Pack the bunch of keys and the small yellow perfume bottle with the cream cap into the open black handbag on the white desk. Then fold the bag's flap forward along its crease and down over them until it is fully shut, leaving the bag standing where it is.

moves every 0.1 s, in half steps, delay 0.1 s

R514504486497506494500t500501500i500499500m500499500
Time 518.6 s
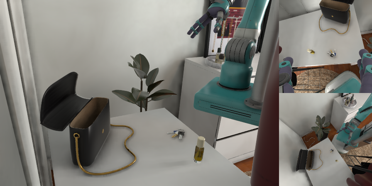C523 R553523439444571457460523589106t500437622i510562623m490562623e637482505

R519516477t500509500i500491500m500491500
R514522470499506492500t500512500i500488500m500488500
R513534460501506490500t500511500i500489500m500489500
R513550446502506486500t500508499i500490499m500490499
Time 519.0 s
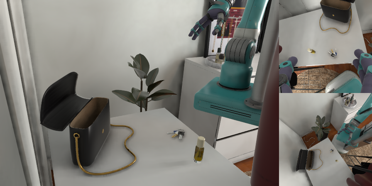C523 R554526436447573457460523589092t500446623i510553624m490553624e636482504

R514564434502506486500t500507499i500490499m500490499
R513574428502506486500t500506500i500489500m500489500
R512580424502506484500t500506500i500488500m500488500
R510580422504506483500t500507500i500488500m500488500
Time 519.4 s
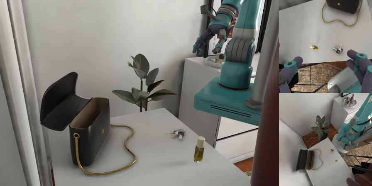C523 R555540424454579459461523589072t500454622i510541623m490541623e625477496

R508580424504506485500t500508500i500495500m500495500
R511580426504504485500t500508500i500495500m500495500
R511580426506504487500t500508500
R508580424506504487500t500499500i500497500m500497500
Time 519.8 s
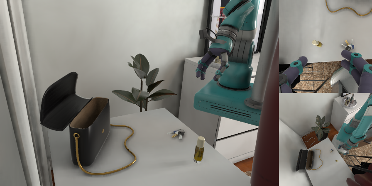C523 R555556409462585463463522590055t500463622i510532623m490532623e612475478

R509582426504502487500t500509499i500490499m500490499
R507582431505500489500t500503500i500498500m500498500
R503580441505502491500t500512498i500493499m500493499
R496576452505502493500t500500501i500504500m500504500
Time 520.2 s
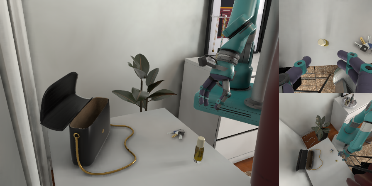C523 R555572394469589468465520591043t500469622i510527623m490527623e602480457

R494562467503502496500t500499500
R495546480502502498500
R501528490t500498500
hold
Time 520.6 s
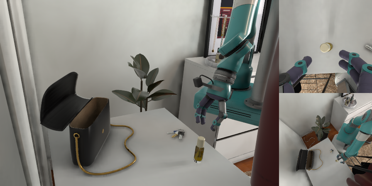C523 R552583388471591471467519592046t500469622i510530623m490530623e596487445

hold
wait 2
R510508499
hold
R510508499
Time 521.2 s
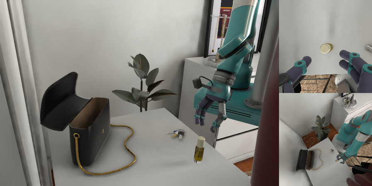C523 R552584388471591470467519592047t500469622i510530623m490530623e595488444

hold
hold
R507522493500498502500t500505500i500495500m500495500
R505538489
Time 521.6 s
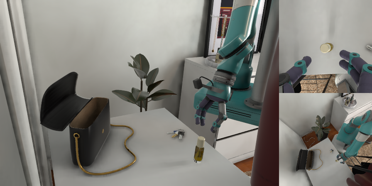C523 R552584388471591470467520592047t500469622i510530623m490530623e595488444

R500546488500498502500t500505500
R498548488t500505500i500495500m500495500
R499546490500498500500t500506499
R501538492t500502500
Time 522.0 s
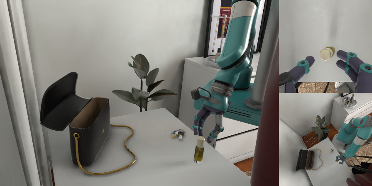C523 R550592385470590470465519592035t500475622i510524623m490524623e593492439

R506524497t500507498i500495499m500495499
Rt500499500i500500501m500500501
R510510503i500501500m500501500
Rt500497501
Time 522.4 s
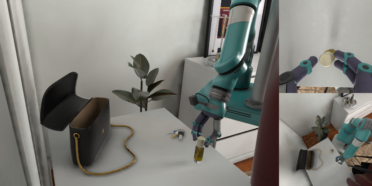C523 R549595384470590469465519592028t500479621i510522623m490522623e591495437

Rt500503501i500496500m500496500
Rt500511500i500488500m500488500
Rt500512500
Rt500503499i500498499m500498499
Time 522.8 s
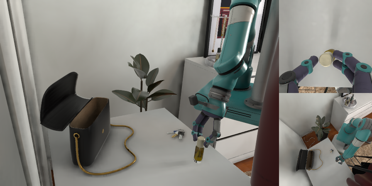C523 R549595384470590469465519592019t500483622i510517623m490517623e591495437

Rt500505497i500497498m500497498
R510512503t500510495i500494497m500494497
Rt500511496i500492498m500492498
Rt500509497i500492498
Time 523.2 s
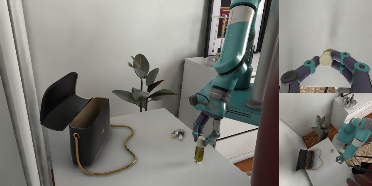C523 R549595384470590469465519592014t500486621i510515622m490515622e591495437

R510508503m500493498
R508496501500500502500i500491497m500493498
R504480501501500504500t500509497
R492460503499504506500
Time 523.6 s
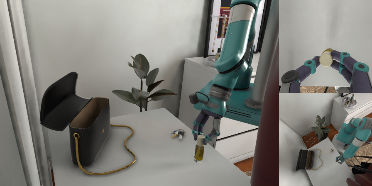C523 R549593384469590469465519592013t500486621i510515623m490514623e591494437

R475446507499510506500
R447444515499514504500
R426452522498518502500
R414458523499518504500
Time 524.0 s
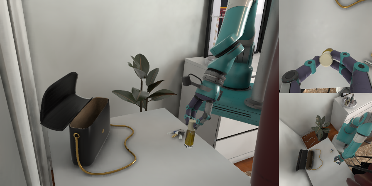C523 R539580387464588471471519594013t500487621i510515623m490514623e592490443

R408458522499516504500
R408458522499514504500
R408460524498514502500
R408460524498512502500
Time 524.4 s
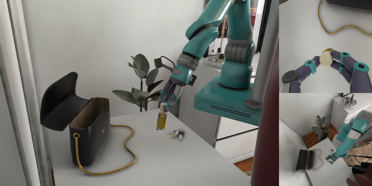C523 R519571392459587474482520596013t500487621i510515623m490514623e586490447

R408460522498512502500
R408462522498512500500
R408464524498512500500
R408472524498512500500
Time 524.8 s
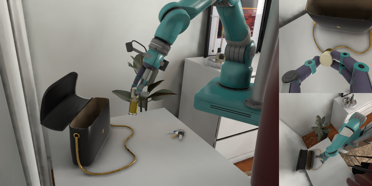C523 R498562398457587476491522597013t500487621i510515623m490514623e577494449

R412482523496510501500
R418494521496510502500
R428500521496508502500
R450506517497506504500
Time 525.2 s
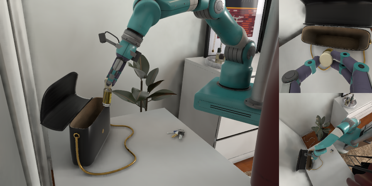C523 R478558403455587477498524597013t500487621i510515623m490514623e565504448

R472508514497504504500
R491506507
R502504504
hold
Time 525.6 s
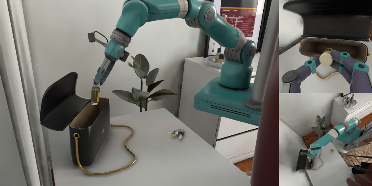C523 R471558405454585476499526596013t500487621i510515623m490514623e559512449

hold
hold
R509518505500500502500
R505534507
R502550512500498502500
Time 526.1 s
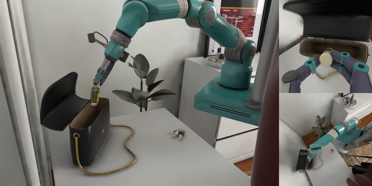C523 R471559405453585476499526596013t500487621i510515623m490514623e559512449

R500564512502494500500
R500570514506494497500i500490497
R498570514505494495500
R500570514505494493500
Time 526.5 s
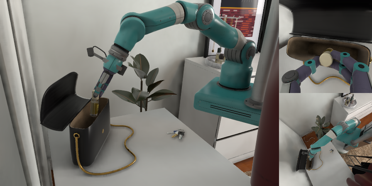C523 R469571407454586476496525597013t500487621i510515623m490513623e557514449

R500566514507494493500
R504554512505494495500
R505540509504496498500
R509522507
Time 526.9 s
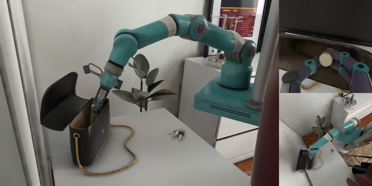C523 R467585409460589478492521597013t500486621i510515623m490513623e552523449

hold
R510500503500500500500
hold
R510502503
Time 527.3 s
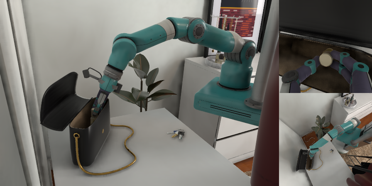C523 R467587410460589478492520598013t500486621i510515623m490513623e552525449

hold
R510510503502500500500
R511516505502498498500
R511520507502498498500
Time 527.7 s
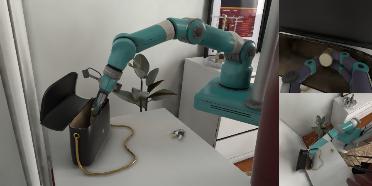C523 R467588410461589478491520598013t500486621i510515623m490513623e551526449

R513522508504498498500
R513520506504498498500
R513520506
R513512506
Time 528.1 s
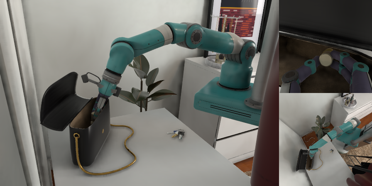C523 R466592411463591479490518598013t500486621i510515623m490513623e550530449

hold
hold
Rt500506498i500493497m500496498
Rt500502499i500498499m500499499
Rt500499500i500501500m500501500
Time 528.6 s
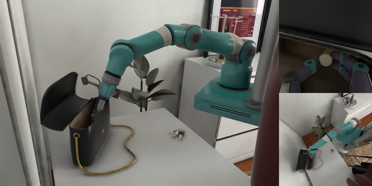C523 R466593411463591479490518598013t500486622i510515623m490513623e550531449

Rt500498500i500502500m500502500
Rt500497500i500503500m500503500
Rt500496500i500504500m500504500
hold
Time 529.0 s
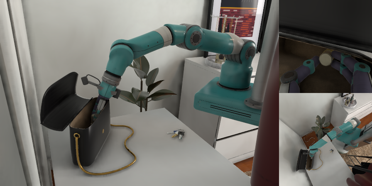C523 R466593411463591479490518598018t500484622i510517623m490515623e550531449

hold
hold
hold
R514494502
R516480500502500500500
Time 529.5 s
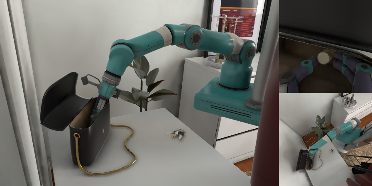C523 R466593411463591479490518598024t500481622i510520623m490519623e550531449

R520462495
R524448495500498500500t500499500m500501500
R532438498500494500500
R540434501500490500500t500499500
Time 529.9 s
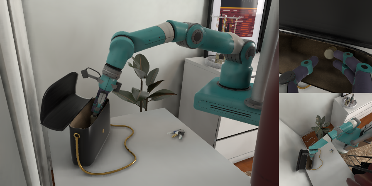C523 R467585409464591480489518598024t500481622i510520623m490519623e551528448

R545440504500486502500t500499500
R545450506500486500500
R537464505500488500500
R527480503500492500500
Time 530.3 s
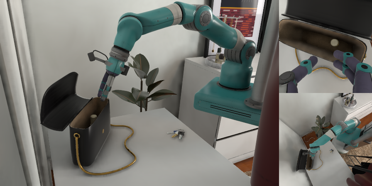C523 R474571409465591476480518596026t500479622i510520623m490520623e557513451

R516492502500496500500
hold
hold
hold
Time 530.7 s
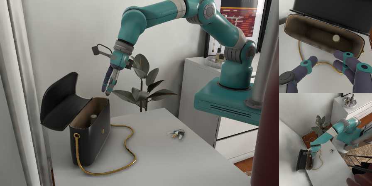C523 R477568410466591474476518595026t500479622i510520623m490520623e559509452

Rt500498501i500502501m500503501
Rt500487504i500512503m500513504
Rt500476504i500523503m500528504
Rt500466501i500535500m500533501
Rt500470497i500533497m500531497
